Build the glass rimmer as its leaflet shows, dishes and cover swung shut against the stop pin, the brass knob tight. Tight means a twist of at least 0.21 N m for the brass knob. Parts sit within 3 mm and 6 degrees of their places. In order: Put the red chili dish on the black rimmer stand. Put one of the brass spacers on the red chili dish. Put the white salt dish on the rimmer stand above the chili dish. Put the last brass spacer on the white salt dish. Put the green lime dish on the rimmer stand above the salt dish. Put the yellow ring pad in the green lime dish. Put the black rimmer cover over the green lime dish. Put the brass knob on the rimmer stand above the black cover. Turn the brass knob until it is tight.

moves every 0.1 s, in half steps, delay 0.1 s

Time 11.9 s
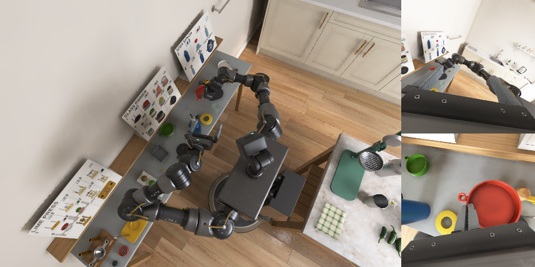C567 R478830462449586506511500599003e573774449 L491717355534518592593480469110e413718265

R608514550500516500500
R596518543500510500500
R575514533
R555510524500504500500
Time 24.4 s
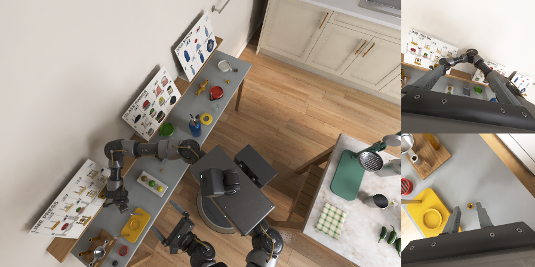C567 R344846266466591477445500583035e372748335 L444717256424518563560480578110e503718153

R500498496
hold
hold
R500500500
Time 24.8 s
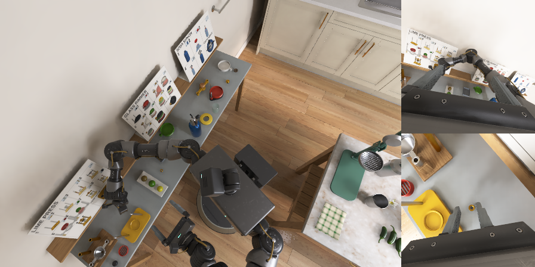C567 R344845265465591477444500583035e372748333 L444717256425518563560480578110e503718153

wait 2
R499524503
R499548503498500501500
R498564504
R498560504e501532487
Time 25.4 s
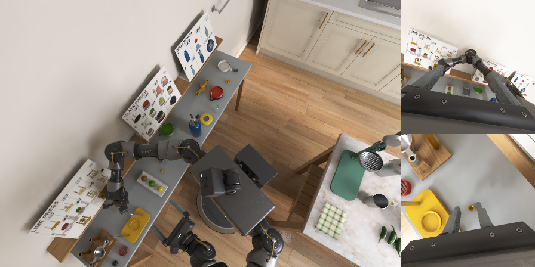C567 R344850265465591477445500583035e372751333 L444717256425518563560480578110e503718153

R499552503
R501542502
R500530500
R501522502
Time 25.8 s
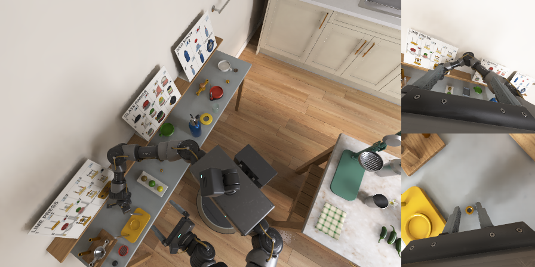C567 R343860266465591476444500583035e372756330 L444717256425518563560480578110e503718153

R500512500
hold
hold
R500498500501500502465
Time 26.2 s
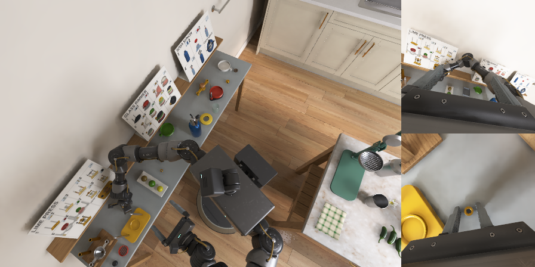C567 R343863266465591476444500583035e372759330 L444717256425518563560480578110e503718153

hold
R500500500500500500500
hold
hold
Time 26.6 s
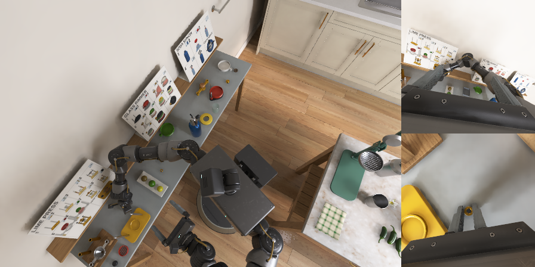C567 R343863266464590476444500583019e372759329 L444717256425518563560480578110e503718153

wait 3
R503478501
R507456503500498500500
R529438512500486500500
R561436525500470500500
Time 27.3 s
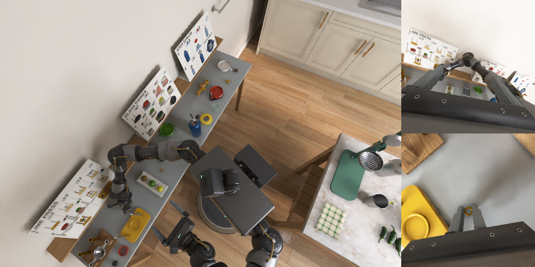C567 R344859266465590476444500583019e372756331 L444717256425518563560480578110e503718153

R590436531500456500500e508472587
R608440524500450500500
R615444506500446500500
R622450484499446498500
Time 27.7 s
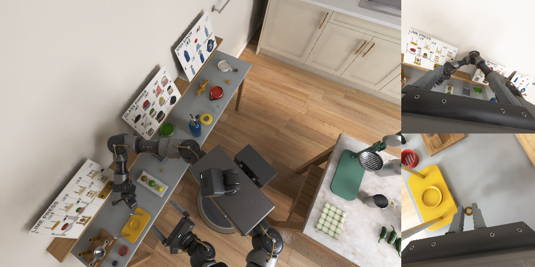C567 R358847271471590468426499567019e373750345 L444717256425518563560480578110e503718153

R623456462501448497500
R624460450502452499500
R621466440502456499500e491478425
R619470437500462500500e491480407
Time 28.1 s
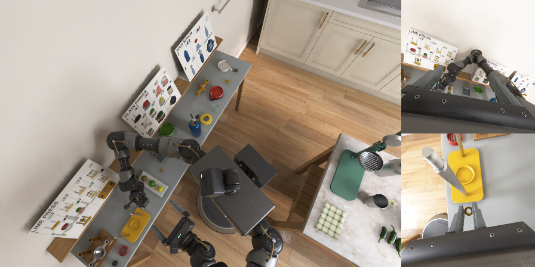C567 R382838266483590461408500538019e373746345 L444717256425518563560480578110e503718153

R618474435499466498500e494476390
R618476435499470498500
R616476433500472500500
R618476435500474500500
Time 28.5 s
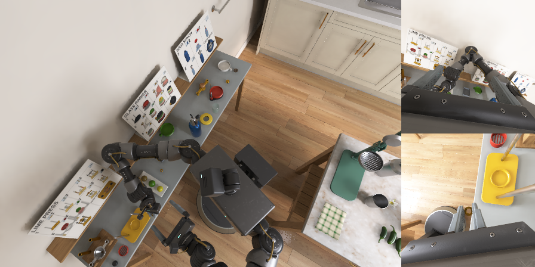C567 R404833254493590458401500516019e372742325 L444717256425518563560480578110e503718153

R617478438500476500500
R615478439499480498500e545472358
R608480446502484499500
R596482454500488500500
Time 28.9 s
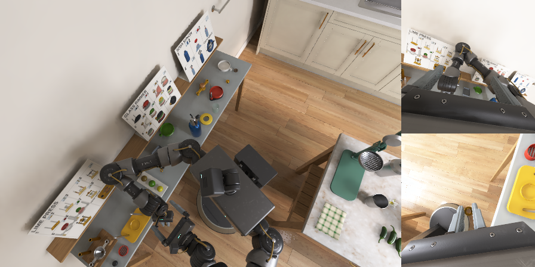C567 R427829242500590457400500500019e377738298 L444717256425518563560480578110e503718153

R577488465500492500500
R555490475
R529494486500498500500
hold
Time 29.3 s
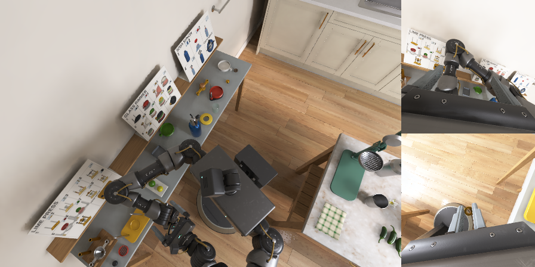C567 R442826234502590457400500494019e388733279 L444717256425518563560480578110e503718153

hold
hold
R500500500
B500500504
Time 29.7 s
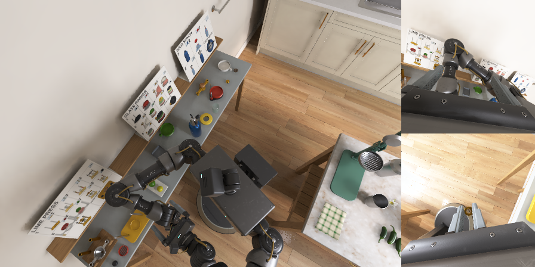C567 R443826233503590457400500493019e389733277 L444717256425518563560480578110e503718153

B500500516
B500500534
R503500498 B500500550
L506500494 B500500562
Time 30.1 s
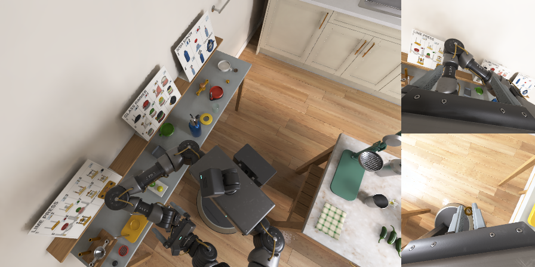C567 R446826230505590457401500489019e390733271 L445717253422519560556480580110e510718152

B500500568
R502500499500498500500 B500500568
B500500564
B500500554
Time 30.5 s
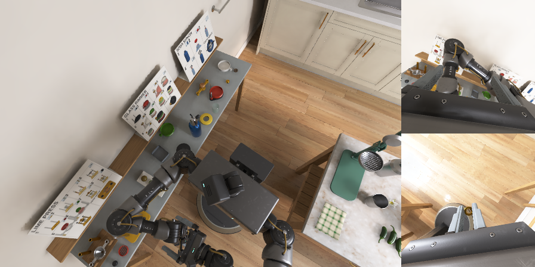C567 R459826216513591459405500470019e396733247 L454717238412518544540480589110e536718152

B500500539
B500500520
L497500502 B498500506
R495500503500502500500 L493500504 B493500500
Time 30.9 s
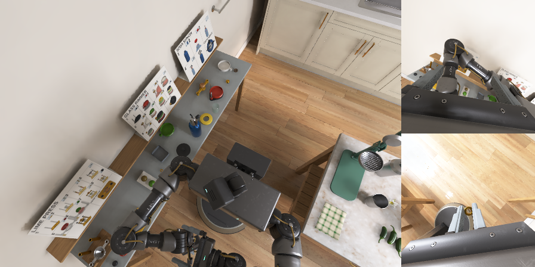C567 R469826209518591461409500458019e402733232 L461717231407518533529480593110e553718155

B485500499
B478500499
R505496504 B471500500
B464500500
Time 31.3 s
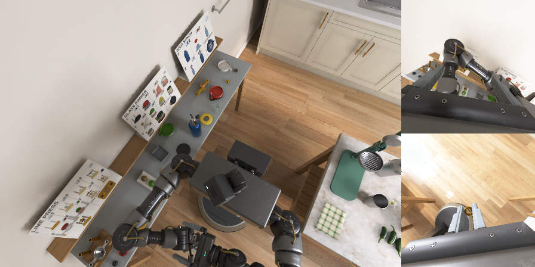C567 R470826214517591461409500459019e404733237 L462718235408519533529480593110e555718159

B457500500
B451500500
B446500501
B441500500
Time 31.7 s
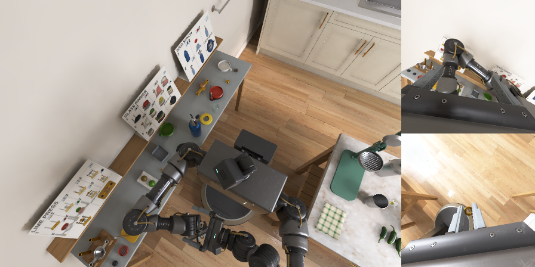C567 R479826229517591461409500459019e413733252 L471717250408518533530480593110e563718174

B436500500
B432500500
B429500500
B428500500
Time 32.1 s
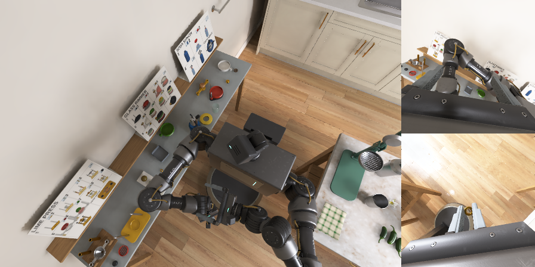C567 R492826252517591461409500459019e426733274 L485717273407518533530480593110e576718197

B426500500
B425500500
B425500500
B425500500
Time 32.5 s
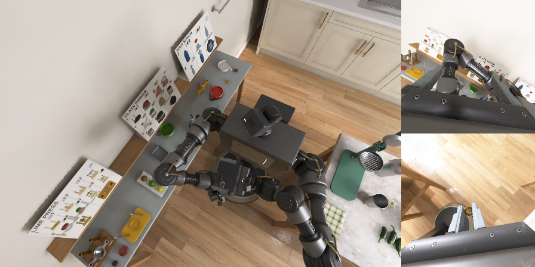C567 R508826279517591461409500459019e442733301 L500717300407518533530480593110e592718224

B426500500
B428500500
B433500500
B435500500
